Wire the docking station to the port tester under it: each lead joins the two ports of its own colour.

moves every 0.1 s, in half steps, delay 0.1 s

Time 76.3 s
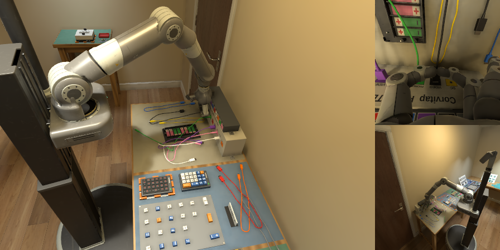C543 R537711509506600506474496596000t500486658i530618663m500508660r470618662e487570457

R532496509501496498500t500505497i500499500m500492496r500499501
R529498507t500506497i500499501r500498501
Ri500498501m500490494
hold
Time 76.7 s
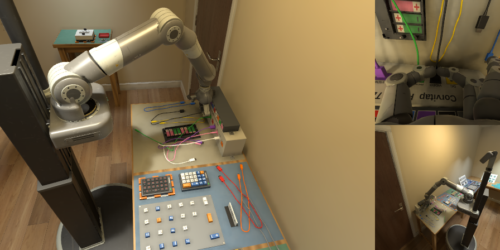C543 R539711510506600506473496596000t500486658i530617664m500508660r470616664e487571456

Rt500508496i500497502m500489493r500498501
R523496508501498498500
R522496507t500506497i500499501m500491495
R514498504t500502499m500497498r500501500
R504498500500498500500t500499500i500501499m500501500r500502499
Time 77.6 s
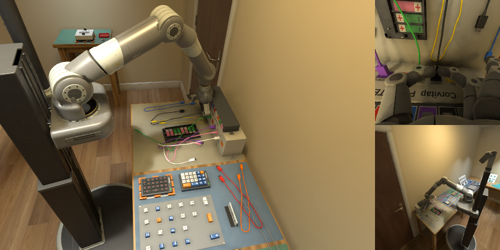C543 R538709509507600506473496596003t500484658i530614665m500510660r470614665e486568456

R438464489501518503500i500508494r500507494
R425478488501536503500i500508494r500507494
R430490491501556503500i500505496r500505496
R444498495501572503500i500503497
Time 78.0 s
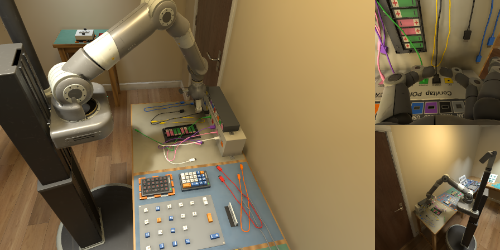C543 R524701507507600505493495600009t500483658i530623659m500515660r470621659e476554458

R451502495503578502500r500502499e446480544
R453502496503580502500i500501499e446484544
R453500496502580501500i500505496
R452502493503578499500i500505496
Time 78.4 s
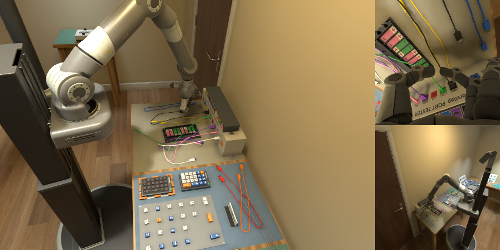C543 R514701506508600504545493589009t500483658i530621660m500515660r470624657e467551465

R451502495503578499500i500502498
R453502496503578499500
R453502496503578499500i500501499
R451502495501578498500
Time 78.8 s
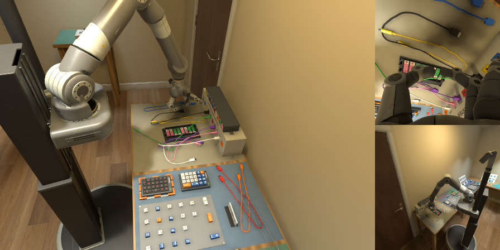C543 R503702504510600500588491547009t500483658i530623659m500515660r470624657e455549473

R451502495501578498500
R453502496501578498500i500502498
R453502496499578497500
R453502496499578497500
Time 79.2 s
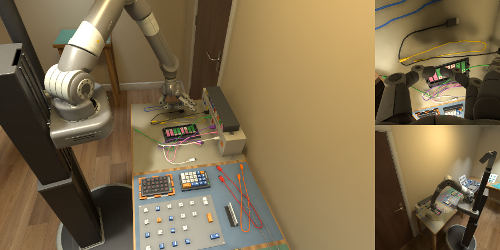C543 R493702503510599496599490487009t500483658i530624658m500515660r470624657e441549481

R453500496500578496500
R453500496500578496500
R454502494498578496500
R456502496497578498500
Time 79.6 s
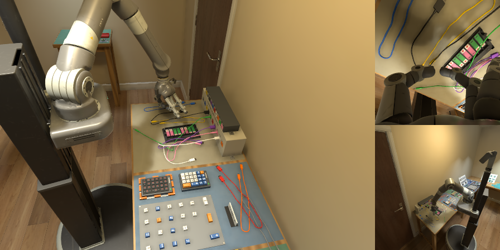C543 R482702502508599491573488432009t500483658i530623659m500515660r470624657e426551487

R456502498498574499500
R460502496498568499500
R470502495497552498500
R481502497498534499500
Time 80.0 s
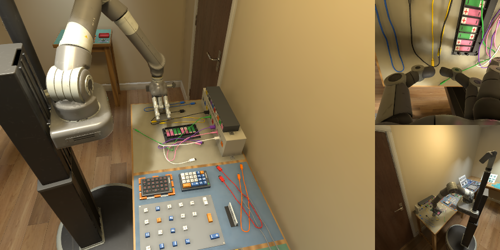C543 R472703501503599486524486404009t500483658i530623659m500515660r470624657e413556492

R491500499500516500500
R498500499
hold
hold
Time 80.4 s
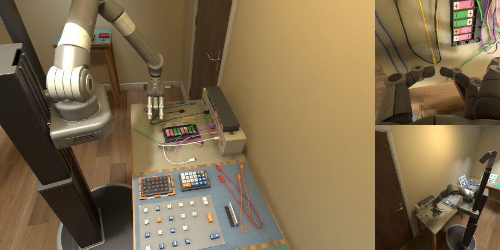C543 R469703501501599485508485401009t500483658i530623659m500515660r470624657e410557493

hold
hold
R501522498502506501500
R503546499503510499500
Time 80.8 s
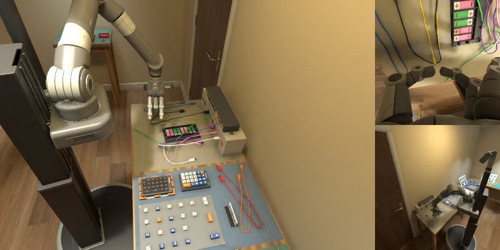C543 R469703501501599485508485401009t500483658i530623659m500515660r470624657e410557493

R504566500503508499500
R501576503503504499500
R500576500
R500566500
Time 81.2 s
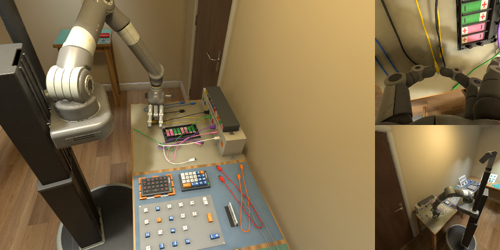C543 R470719501500599486502486401009t500483658i530623659m500515660r470624657e415567497

R500546500
R500526500
R498510499
hold
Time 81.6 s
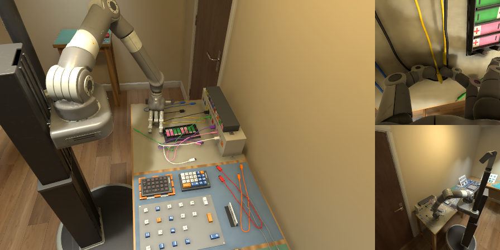C543 R470727501501599487502487401008t500483657i530623659m500515660r470624657e419574500

hold
hold
Rt500504501i500502498m500495500
hold
